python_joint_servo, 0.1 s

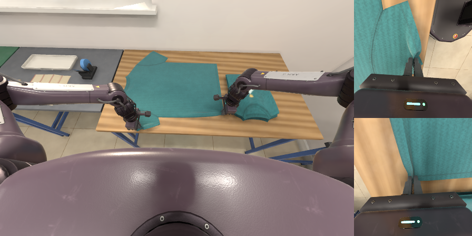R joints 91 44 -127 89 -53 1 -134, 482 -272 15, 1 0 -100, 100 0 1, 4. L joints 86 54 -122 112 -57 -15 54, 370 240 14, 0 0 -100, -100 0 0, 4. Torso joints 755. Base. Camera 116 3 665, 44 2 -90, 4 -100 0
right.servo_j([1.589, 0.761, -2.218, 1.556, -0.926, 0.016, -2.342])
right.gripper.move(0.004)
left.servo_j([1.498, 0.939, -2.132, 1.948, -0.998, -0.254, 0.941])
left.gripper.move(0.004)
torso.move(0.755)
base.move(0.000, 0.000, 0.000)

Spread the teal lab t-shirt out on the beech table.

right.servo_j([1.587, 0.757, -2.218, 1.553, -0.928, 0.019, -2.341])
right.gripper.move(0.000)
left.servo_j([1.493, 0.939, -2.134, 1.943, -0.991, -0.254, 0.936])
left.gripper.move(0.000)
